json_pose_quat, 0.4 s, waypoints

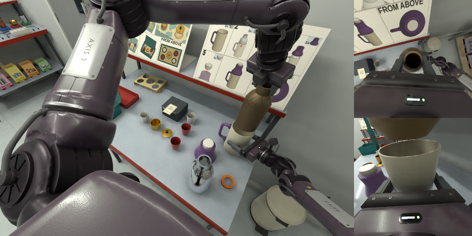R 621 110 92, 24 95 -20, 97 -25 0, 99. L 620 104 386, 46 -10 -88, -22 -98 0, 47. Base. Head 41 48. Camera 116 52 698, 50 44 -75, 66 -75 0
{"right": {"position": [0.621, 0.110, 0.092], "rotation": [0.387, -0.611, -0.476, -0.501], "gripper": 0.099}, "left": {"position": [0.620, 0.104, 0.386], "rotation": [0.026, 0.964, -0.107, 0.242], "gripper": 0.047}, "base": [0.000, 0.000, 0.000], "head": [0.717, 0.837]}

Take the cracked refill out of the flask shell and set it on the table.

{"right": {"position": [0.620, 0.110, 0.089], "rotation": [0.386, -0.613, -0.477, -0.498], "gripper": 0.090}, "left": {"position": [0.616, 0.108, 0.404], "rotation": [0.015, 0.968, -0.061, 0.243], "gripper": 0.041}}
